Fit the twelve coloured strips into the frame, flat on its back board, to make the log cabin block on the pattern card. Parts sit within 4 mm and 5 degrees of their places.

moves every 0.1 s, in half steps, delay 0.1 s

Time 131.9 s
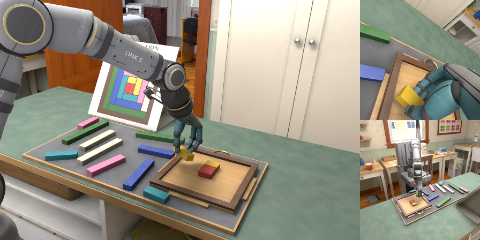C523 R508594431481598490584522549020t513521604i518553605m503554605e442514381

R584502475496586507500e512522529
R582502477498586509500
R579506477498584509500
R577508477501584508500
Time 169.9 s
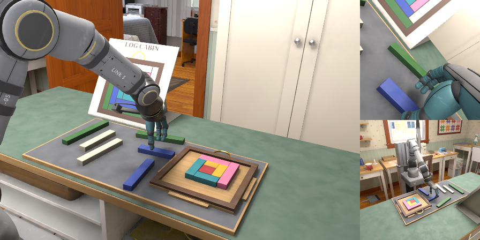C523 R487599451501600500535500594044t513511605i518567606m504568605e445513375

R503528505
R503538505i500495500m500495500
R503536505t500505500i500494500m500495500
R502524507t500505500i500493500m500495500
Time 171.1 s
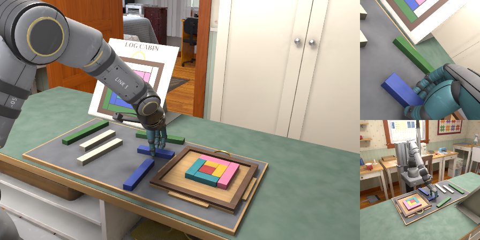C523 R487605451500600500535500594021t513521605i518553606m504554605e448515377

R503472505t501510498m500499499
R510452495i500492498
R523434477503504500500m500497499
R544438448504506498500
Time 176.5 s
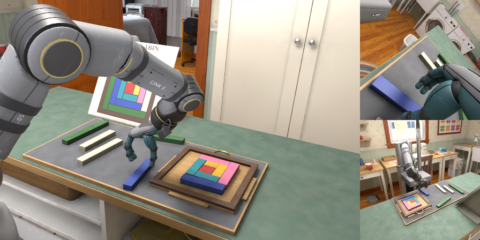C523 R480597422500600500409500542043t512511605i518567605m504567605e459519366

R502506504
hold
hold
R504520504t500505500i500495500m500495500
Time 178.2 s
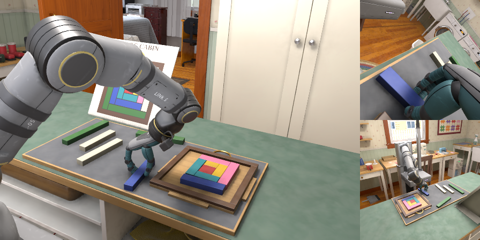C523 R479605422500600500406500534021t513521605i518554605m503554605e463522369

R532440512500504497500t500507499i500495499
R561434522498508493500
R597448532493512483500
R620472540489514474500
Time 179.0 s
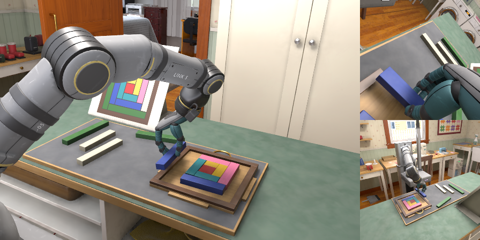C523 R500594428516598492411518542020t512522605i518554606m503554605e466528375

R536518516
hold
R510506506498500496500
hold
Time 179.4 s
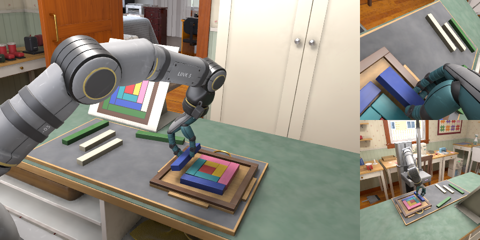C523 R507596431528595486415531543020t512522605i518554606m503554605e467530379

hold
Rt501508498
R503510505499500499500
R502526507494502498500
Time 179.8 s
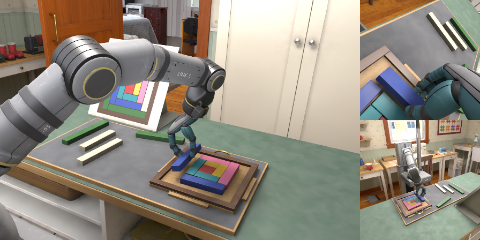C523 R508597431528595486416532543020t512522605i518554606m503554605e466531379

R505536507491502495500
R510532504
R511522502
R510514504
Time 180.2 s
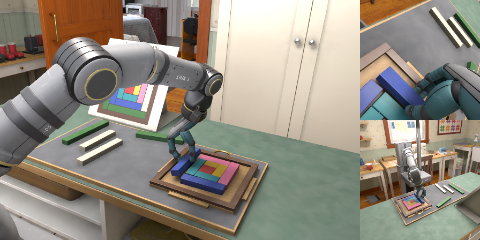C523 R508601431530594482417535543020t513522605i518554606m503554605e467532380

R507510504
hold
hold
hold
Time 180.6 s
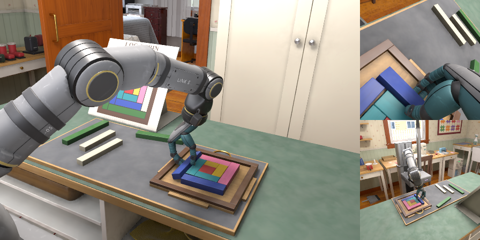C523 R508603430531593482417536542020t513522604i518554606m503554605e467532381

Rt501506499i500496499m500498500
R505500507t500502500i500499500m500499500
Rt500499500i500501500m500501500
Rt500499500i500501500m500501500
Rt500498500i500502500m500502500
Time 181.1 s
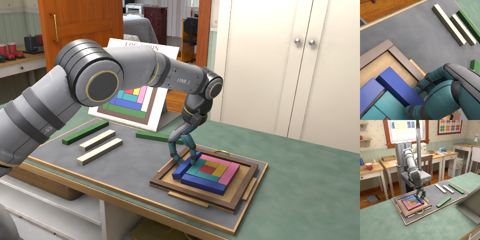C523 R508602430531593482417536542021t513521605i518555606m503555606e467532381

R503498505t500498500i500503500m500503500
R503484505501500501500t500495500i500507500m500507500
R501468508503500503500t500491500i500511500m500514500
R483456517506500508500t500493500
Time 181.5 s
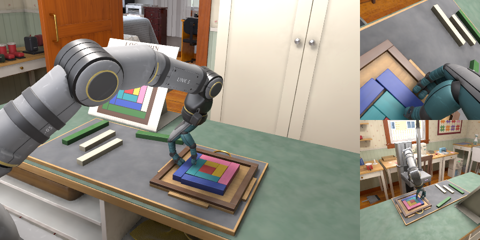C523 R508602431531593482417536542027t512519605i518558606m503558605e467532381

R458452529508500515500m500506500
R424464550513502522500
R398478564514502526500
R378492574516502527500
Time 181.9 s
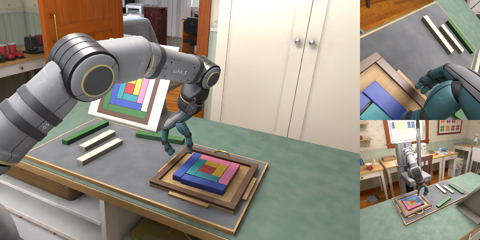C523 R502595434525596486415529544043t512512605i518567606m503568606e465529380

R371498576514502526500
R367500577514504523500
R367500577512504519500
R366500579511504518500
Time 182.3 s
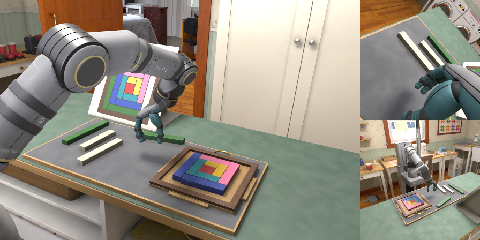C523 R481594445511599493413513547043t512512605i518567606m503568606e461526380

R367500577508502515500
R373502574508502512500
R382504569505502510500
R400510561505502507500
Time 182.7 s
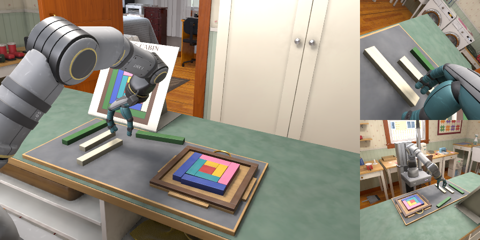C523 R459594457503600498413504549043t512512605i518567606m503568606e457524384

R419520552
R446528537
R467532525
R487524515
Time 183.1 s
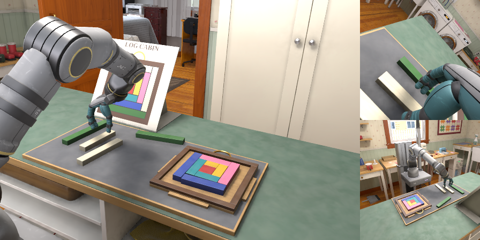C523 R444596465500600499413501550043t512512605i518567606m503568606e454525388

hold
hold
R503502505
hold
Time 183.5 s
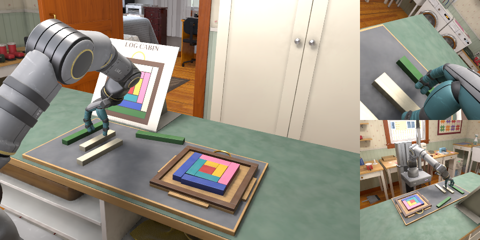C523 R442599466500600500413500550043t512512605i518567606m503568606e454526389

hold
R503518505501502501500t500507500i500494500m500494500
R503534505
R503540505i500494500
R503532505t500505500i500493500m500494500
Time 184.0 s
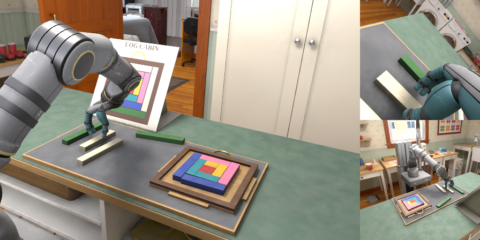C523 R442602466500600500414500551033t512517605i518563606m503563606e454527389

R503518505t500505500i500492500m500494500
Rt500505500i500493500m500494500
Rt500505500i500492500m500494500
R503502505t500503500i500497500m500494500
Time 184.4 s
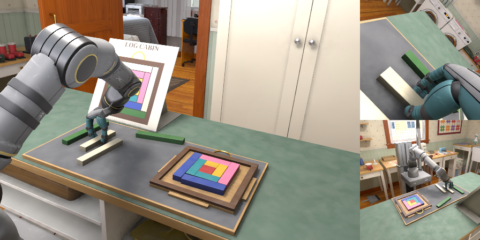C523 R442605466500600500414500551022t512522605i518556606m503557606e455528390

Rt500501500i499496499m500499500
Rt501506498i499494498m500499499
Rt501509497i499492497m500498498
R503498505i500493498
R503482505
R506460505500502500500
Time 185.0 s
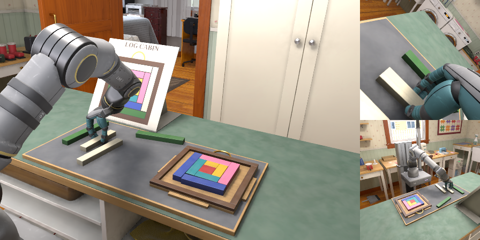C523 R442605466500600500414500551020t512522604i518553606m503554605e455528390

R527442500500516500500
R555434492499534501500
R595448480499554501500
R627470471499564501500
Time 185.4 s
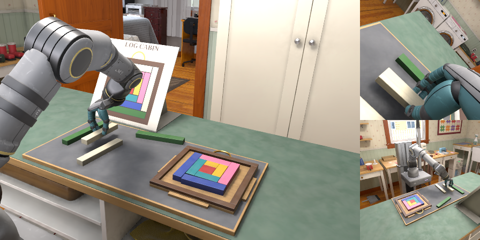C523 R445598466500600500417500556020t512522604i518553606m503555605e454524387

R651490466499570499500
R658498464499572499500
R662500462497574497500
R662500462497574497500
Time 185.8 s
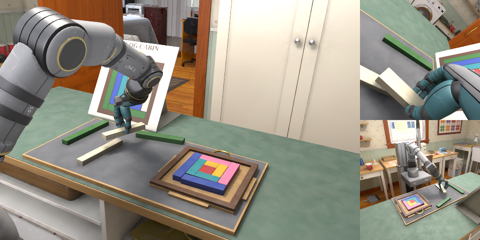C523 R466594460500600499443501582020t512522604i518553606m503555605e454520380

R664500463496574499500
R664500463496574499500
R664502463494574500500
R661502464493572499500
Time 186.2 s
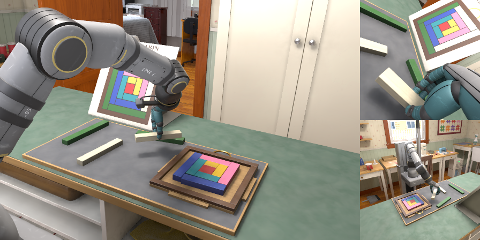C523 R491594453500600497481503598020t512522604i518553606m503555605e457520377

R654502465493570499500
R644502467493564499500
R626504473494556500500
R608508478494548500500
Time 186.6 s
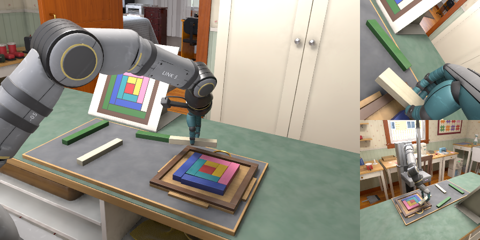C523 R515594447498600493520507598020t512522604i518553606m503555605e460524378

R581516487497538500500
R558522492497528500500
R534520498
R517512502499508499500
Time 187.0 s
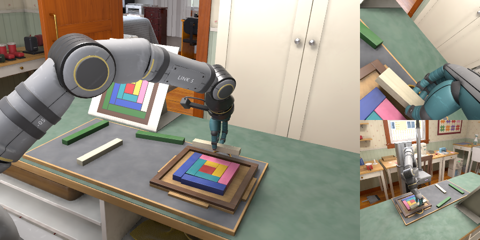C523 R530595443496600492542509590020t512522604i518553606m503555605e464530381

hold
hold
hold
R506512505501502501500
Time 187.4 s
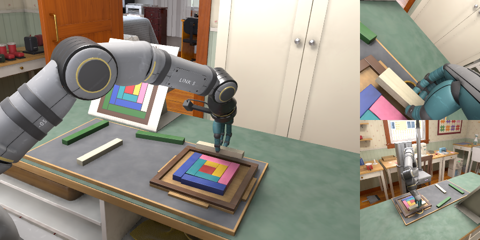C523 R531597443496600492545509589020t512522604i518553606m503555605e465530382

R506522505502504504500
R506526502503506505500
R506522502502504504500
R503514500497502503500
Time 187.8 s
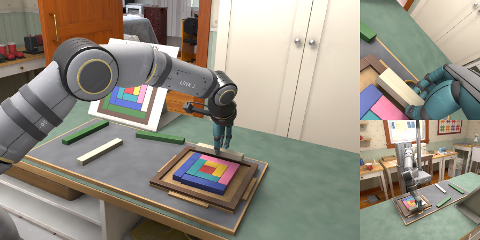C523 R531599443494600492547509588020t512522604i518553606m503555605e465531382

R500510497493500505500
R503508500488500508500
R506508502484500509500
R509510508481500510500
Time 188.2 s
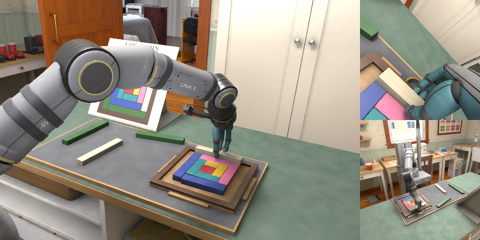C523 R531601442492599490547512587020t512522604i518553606m503555605e465532383

R511510512482500508500
R509508511486500506500
hold
hold
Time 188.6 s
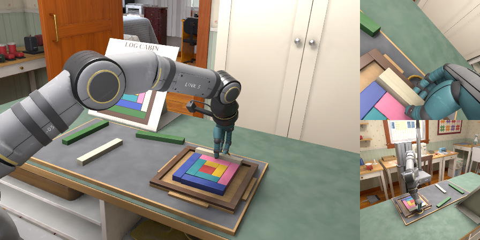C523 R531602442487597481546523586020t512522604i518553606m503555605e467538387

hold
R507504504500500500500
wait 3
R507504507t500504499i500497499m500499500
Rt500501500i499500500m500499500
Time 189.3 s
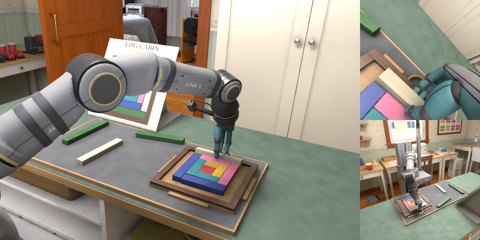C523 R531602442487597480546524585020t512522604i518553606m503555605e467538387

R507502507t500499500i500501500m500501500
Rt500499500i500502500m500502500
Rt500498500i500503500m500503500
R507498507t500498500i500504500m500504500
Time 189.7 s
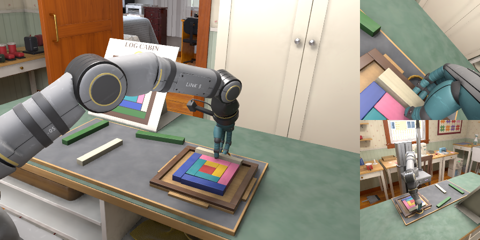C523 R531602442487597479546524585022t512519605i518554606m503555605e467538387

R506482505500506500500t501492500i500514500m500509500
R500466506501514499500t501492500i500517499m500510500
R479456505504536496500t501494500i500511499
R452458506508560494500i500503500
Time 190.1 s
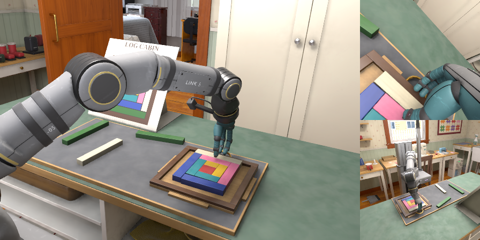C523 R531600442487597480548524584038t512514605i518565606m503563605e467537387

R427472507508578491500
R410484508509586490500
R399496509506588490500
R392500511505590488500i500499500
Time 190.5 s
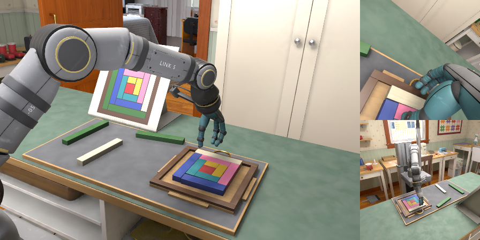C523 R521594443485598489576518562044t513511605i518568606m503567605e453524387

R383502511503590487500
R378500514502590486500
R366500515500590484500
R357500517498588485500
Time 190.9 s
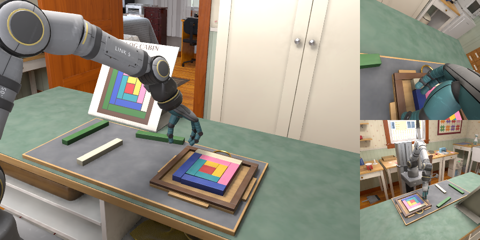C523 R502594445489599499597511519044t513511605i518567606m503567605e433517390

R342500518495584485500
R335500520494578486500
R335500520492566491500
R344500519495554493500
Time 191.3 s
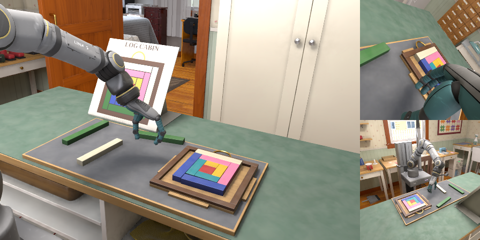C523 R478594447496600502596504473043t513511605i518567606m503567605e418518393

R362508517496538496500
R385518515496528499500
R420530512496518499500
R451534510
